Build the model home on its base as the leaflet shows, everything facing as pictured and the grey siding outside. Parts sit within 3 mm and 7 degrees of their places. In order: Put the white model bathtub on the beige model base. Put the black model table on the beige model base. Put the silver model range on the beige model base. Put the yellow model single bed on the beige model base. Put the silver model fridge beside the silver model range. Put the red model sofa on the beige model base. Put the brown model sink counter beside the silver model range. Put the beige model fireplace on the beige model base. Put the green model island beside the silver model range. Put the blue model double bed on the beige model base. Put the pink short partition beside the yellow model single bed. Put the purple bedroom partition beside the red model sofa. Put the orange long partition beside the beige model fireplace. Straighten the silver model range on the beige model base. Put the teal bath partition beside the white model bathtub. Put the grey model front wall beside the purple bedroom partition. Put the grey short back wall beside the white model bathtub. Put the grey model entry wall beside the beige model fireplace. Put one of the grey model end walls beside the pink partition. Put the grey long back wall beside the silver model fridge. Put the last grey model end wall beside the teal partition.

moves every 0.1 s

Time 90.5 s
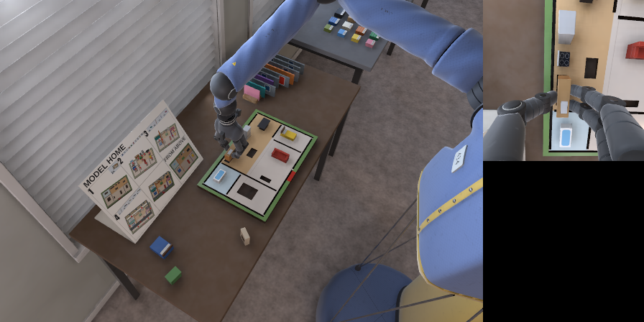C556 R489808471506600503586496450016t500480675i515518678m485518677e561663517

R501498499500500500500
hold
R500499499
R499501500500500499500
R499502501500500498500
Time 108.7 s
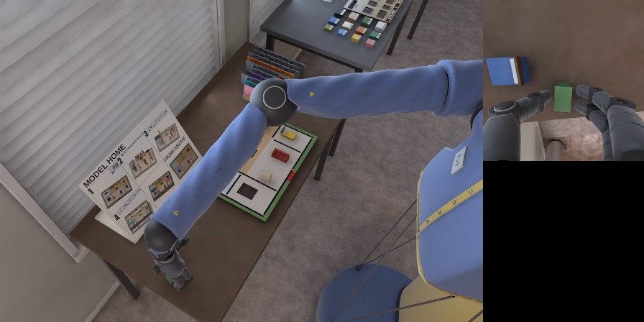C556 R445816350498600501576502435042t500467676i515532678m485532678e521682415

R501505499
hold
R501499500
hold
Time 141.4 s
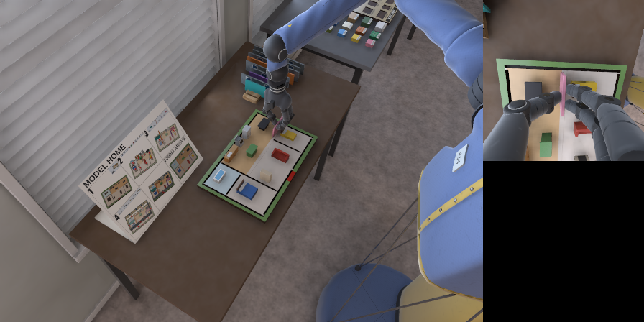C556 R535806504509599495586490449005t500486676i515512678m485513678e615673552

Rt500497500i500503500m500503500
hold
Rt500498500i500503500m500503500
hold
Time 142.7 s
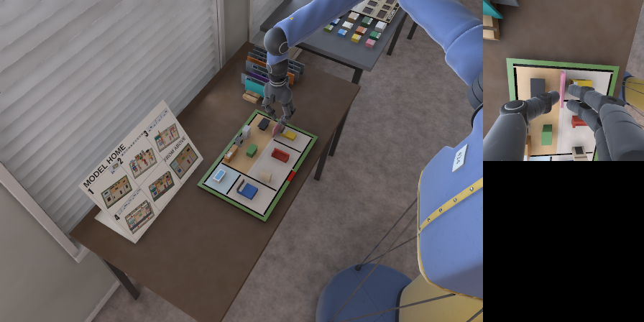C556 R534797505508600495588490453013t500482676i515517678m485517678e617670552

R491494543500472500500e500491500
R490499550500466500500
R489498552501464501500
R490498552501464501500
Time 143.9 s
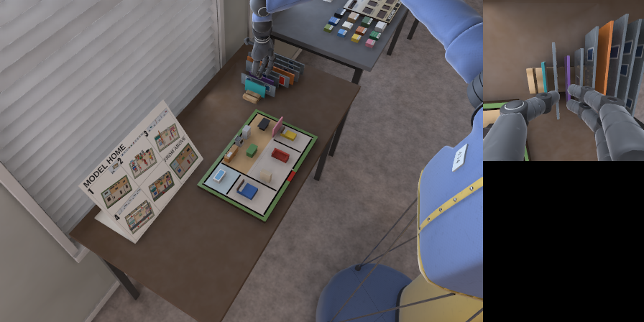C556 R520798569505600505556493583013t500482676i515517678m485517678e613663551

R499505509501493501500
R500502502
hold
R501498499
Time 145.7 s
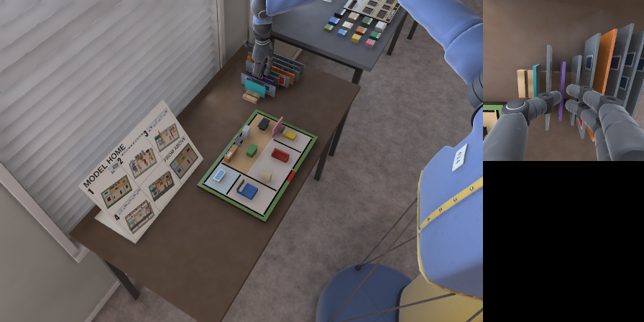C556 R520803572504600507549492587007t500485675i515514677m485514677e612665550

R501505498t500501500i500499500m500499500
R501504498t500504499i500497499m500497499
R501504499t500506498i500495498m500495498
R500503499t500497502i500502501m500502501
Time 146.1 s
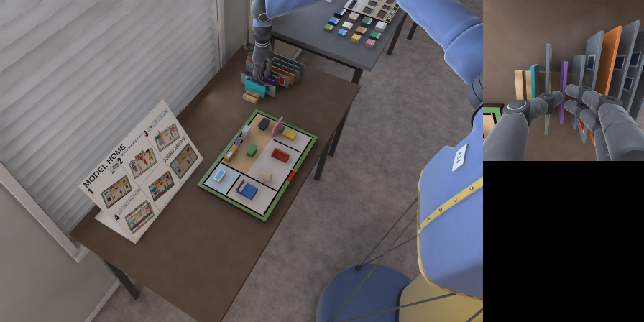C556 R520806572504600507549492587002t500488674i515512676m485512676e612667550

Rt500495503i500503502m500503502
R500502499t500494503m500504502
Rt500497501i500502501
Ri500502501m500502501
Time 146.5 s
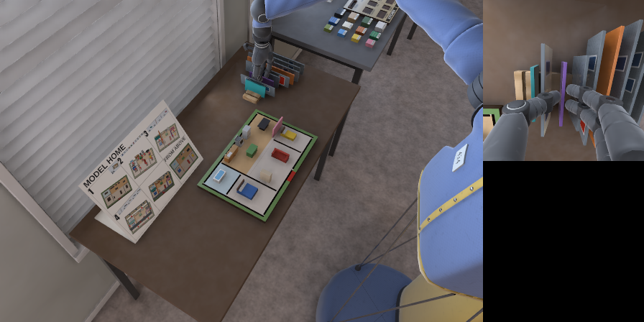C556 R520807572504600507549492587009t500483677i515514678m485515678e611667550

Ri500502501
Ri500502501m500502501
hold
hold
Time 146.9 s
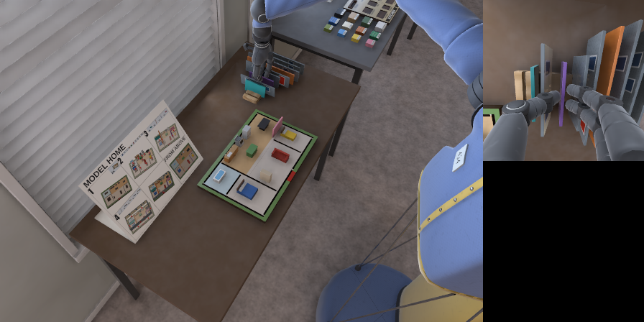C556 R520807572504600507549492587009t500483677i515515678m485515678e611667550

hold
Rt500501500i500499501m500499501
Rt500505500i500495500m500495500
Ri500494500m500495500
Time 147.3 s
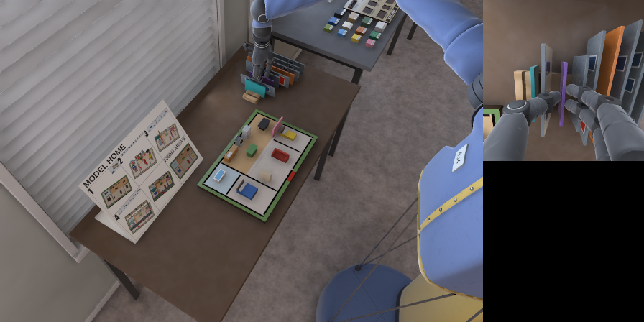C556 R520807572504600507549492587005t500486677i515513679m485513679e611667550

Rt500505500i500493500m500494500
R501498498t500503499i500497499m500498499
Rt500513494i500490495m500490496
Rt500523487i500483490m500483491
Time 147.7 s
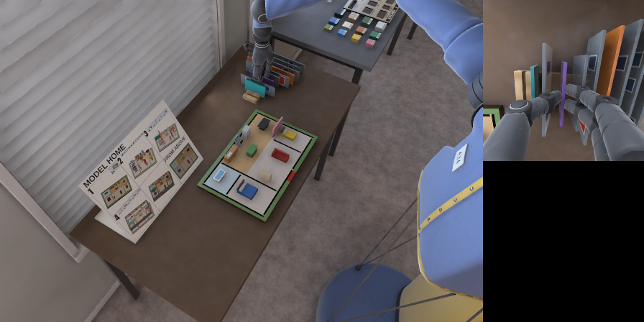C556 R520807572504600507549492587001t500487677i515510678m485511678e611667550

Rt500527484i500479489m500479489
hold
R501494499t500526486i500479490m500479490
R501488499
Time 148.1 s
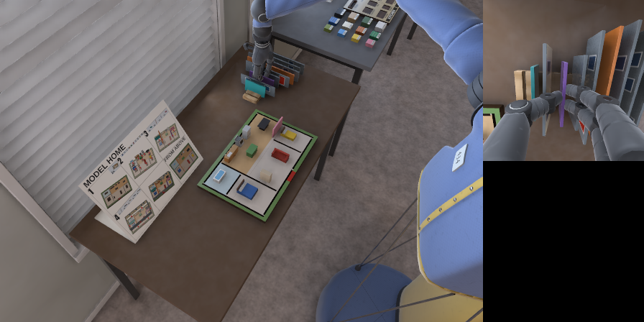C556 R520806572504600507549492587000t500488676i515510678m485510678e611667550

R501479498
R501470497
R504463490
R506459478e511483502
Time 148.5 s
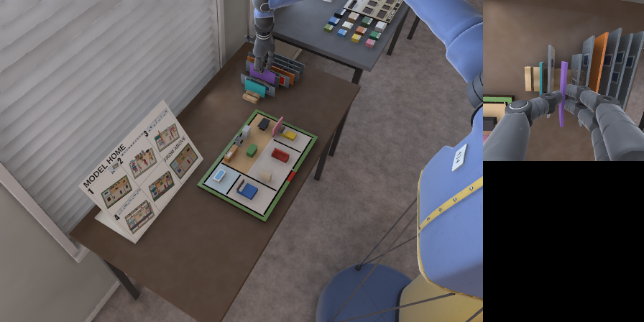C556 R521793569503600507549492587000t500488676i515510678m485510678e616662552

R509463464e512484502
R512471452e514491503
R515481445e510494502
R515489443
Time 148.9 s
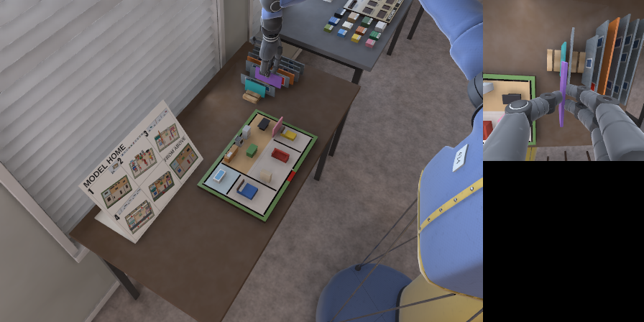C556 R527782549503600508549492587000t500488676i515510678m485510678e624656553

R515495442
R516498441
R516499440498501500500e497501499
R515499440e496499499
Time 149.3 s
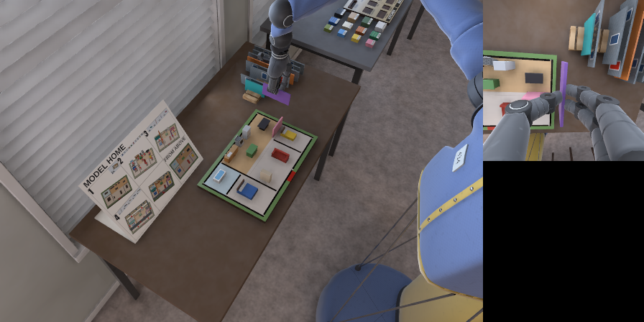C556 R534781524503600507550492586000t500488676i515510678m485510678e625655554

R516499440e492499498
R516499440
R515499441
R515501441
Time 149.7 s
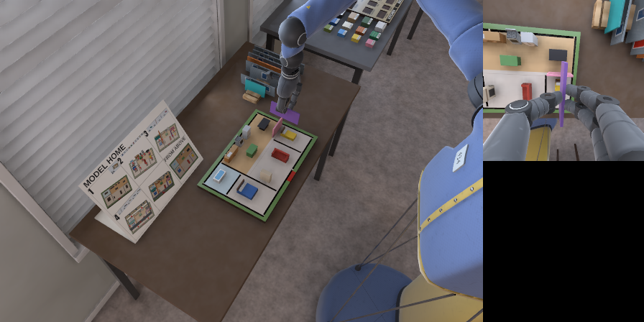C556 R541781499503600507550493586000t500488676i515510678m485510678e620655552

R514512449
R511525460e476510493
R507533476
R503533490
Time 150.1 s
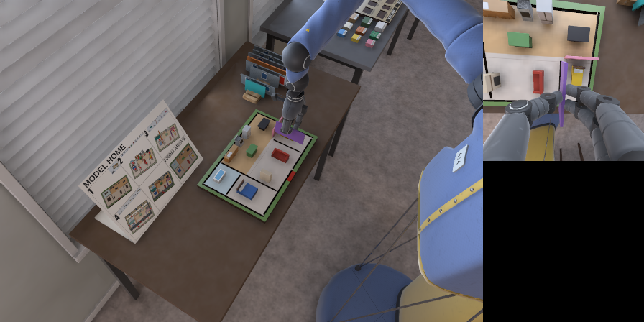C556 R545793484504600507550492586000t500488676i515510678m485510678e609658549

R502528498
R501520499
R501510499
R501503498
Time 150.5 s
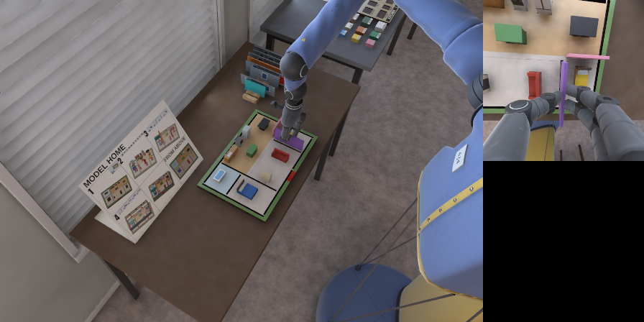C556 R546801484504600506550493586000t500488676i515510678m485510678e607664548

hold
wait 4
R501499499
hold
hold
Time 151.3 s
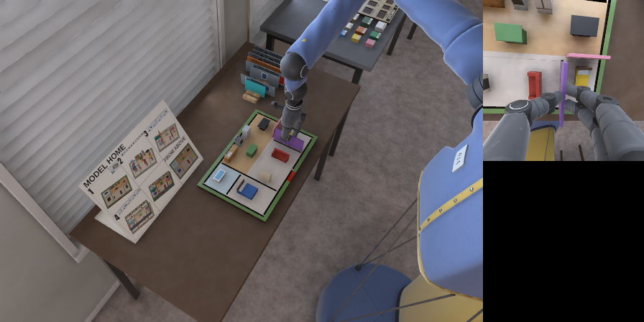C556 R546801484503600506550493586000t500488676i515510678m485510678e607664548

R500499499
R499500499500499499500
R498502499500499496500
R497503499500499495500
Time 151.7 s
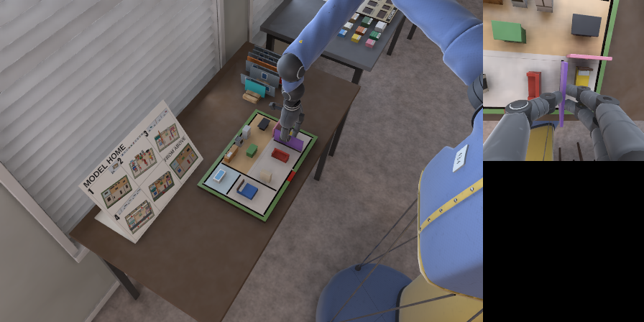C556 R545802484507600506549492587000t500488676i515510678m485510678e605664547

R497503500500500496500
R499503500
R500502500500500499500
R500501500
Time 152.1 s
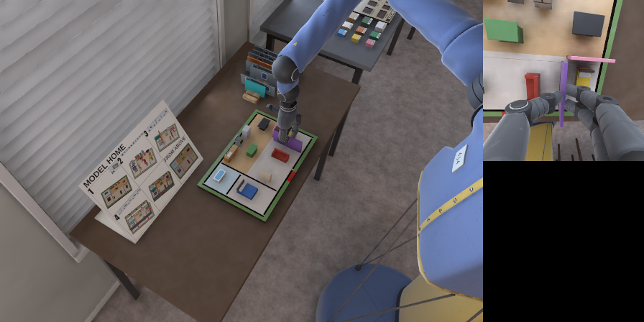C556 R544804485510599506549490587000t500488676i515510678m485510678e602665546

R499499500e498498499
R498499500
R499500499501500502500
R501501498502500503500
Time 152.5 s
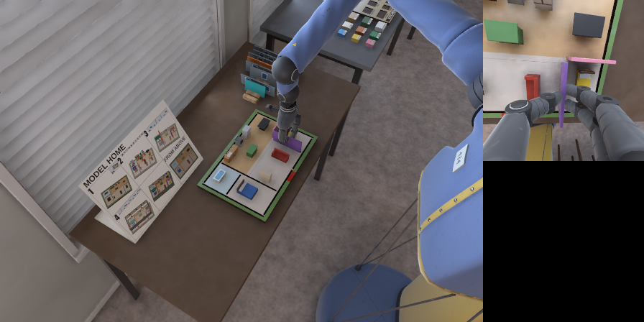C556 R544805485509599506549490587000t500488676i515510678m485510678e601664546

R502501498502500503500
R502502498502500503500
R502502498501500503500
R502502498501500502500
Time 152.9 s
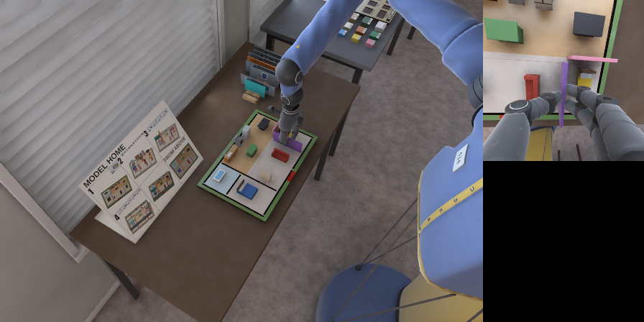C556 R544806485505600508549490587000t500488676i515510678m485510678e602665546

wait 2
Rt500524487
Rt500512495i500490496m500490496
Rt500499500i500500501m500500501
Rt500498500i500502500m500502500
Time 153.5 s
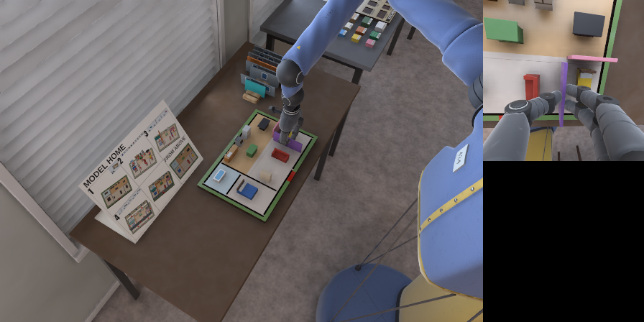C556 R545806484505600508549490587002t500487676i515511679m485511679e602666546

Rt500498500i500503500m500503500
Rt500497499i500504499m500504499
hold
Ri500503500m500503500
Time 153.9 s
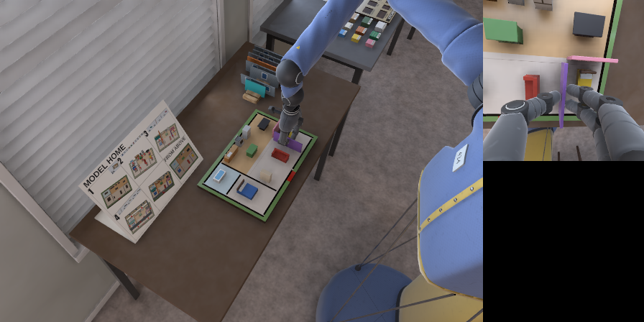C556 R544807485505600509549490587009t500483676i515515678m485515678e602666546

Rt500499500
Rt500499501m500502500
R501497499t500499501i500501500
R500493499t500499501
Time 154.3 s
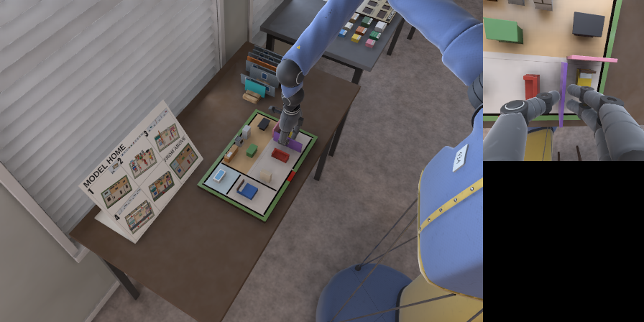C556 R545806485505600509549490587012t500482676i515516678m485517678e602666546

R500489499
R501482499
R500474500
R497477514
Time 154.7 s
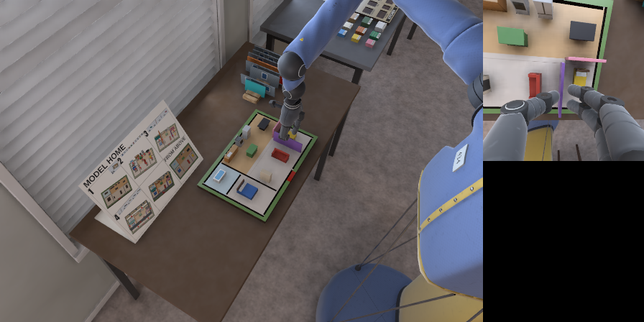C556 R544797486504600509549490587013t500482677i515517678m485517678e605662547

R494487534e524494509
R492496549e529498511
R490498556e528501510
R490499557500500501500e525501508
